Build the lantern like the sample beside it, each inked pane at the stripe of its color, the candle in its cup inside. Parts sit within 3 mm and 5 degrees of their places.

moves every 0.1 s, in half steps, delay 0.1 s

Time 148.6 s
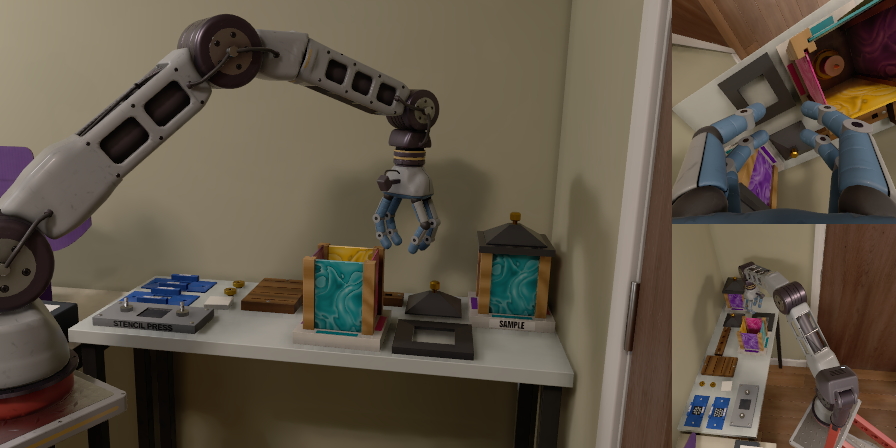C512 R536575546498600500426499567041t518471646i518528647m482528646r482472646e458492499

R564580514501568499500
R537586519500568497500
R519590521500570497500
R505590524499568499500
R502584521500564500500
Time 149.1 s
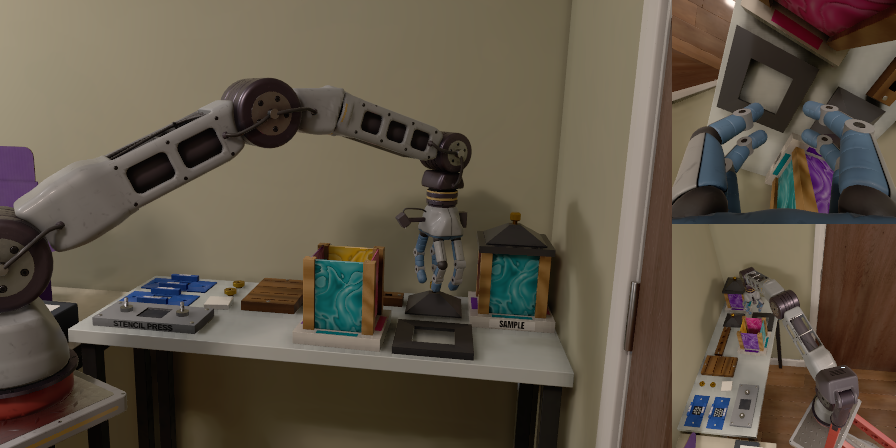C512 R551596549499600500478500597043t518470646i518529647m482529646r482471646e471513504

R499566516501550499500
R497546509501536499500
R497524503500520500500
R500510503500508500500
hold
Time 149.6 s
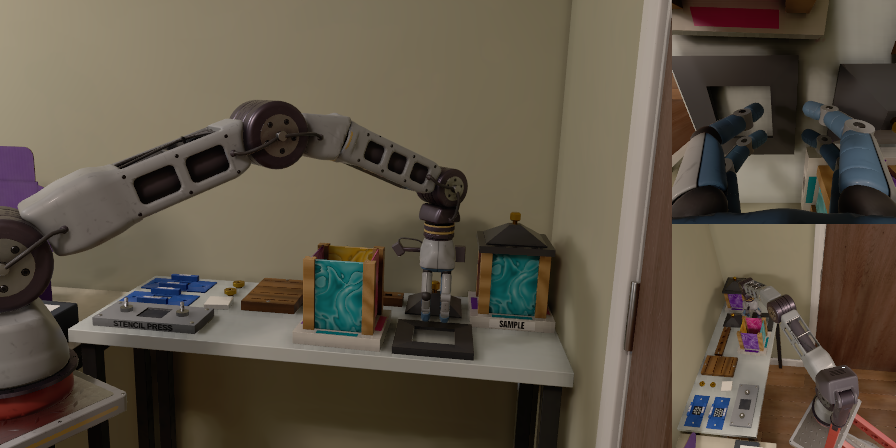C512 R551611553499600500517501599043t518470646i518529647m482529646r482471646e473521507

R500498500
R500500500500500500500
R500504500
R500516500
R500528497t500502500i500497500m500498500r500502500
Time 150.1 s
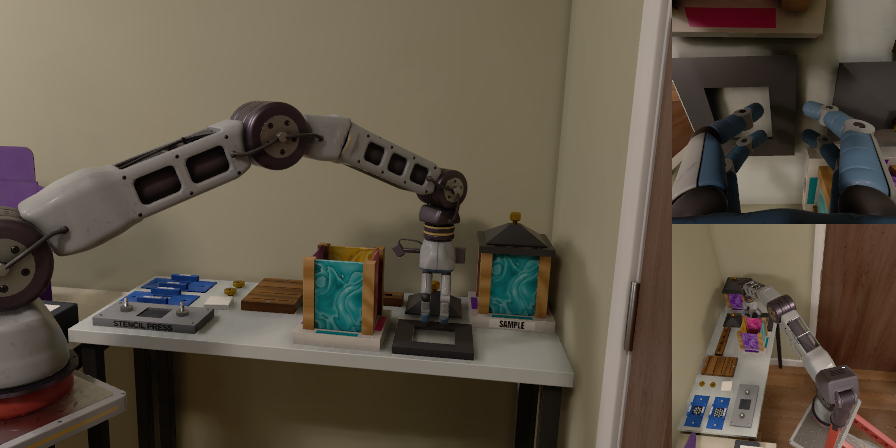C512 R551612553499600500518500598043t518470646i518529647m482529646r482471646e473521507

R500532497t500506500i500493500m500494500r500506500
R500526500t500509500i500490500m500491500r500509500
R500514500t500510500i500495500m500490500r500510500
R500504500t500499500i500500499m500496500r500499500
Rt500508497i500485495m500488496r500512496
